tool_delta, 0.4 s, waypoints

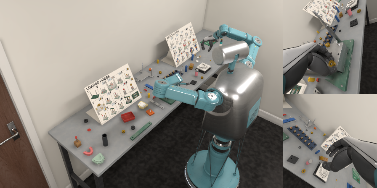R 526 1091 1859, 0 100 0, -75 0 66, 29, tips 15 25 124, 23 69 125, 7 69 125. L 249 1301 1578, 0 100 -1, 13 -1 -99, 21, tips 16 -30 124, 24 -65 125, 6 -67 125. Base. Camera 1388, 0 64 76, 100 0 0

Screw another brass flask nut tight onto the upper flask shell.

R500500500500500500499t500501500i500500500m500500500 L502498499501501402499t500501500i500500500m500501500
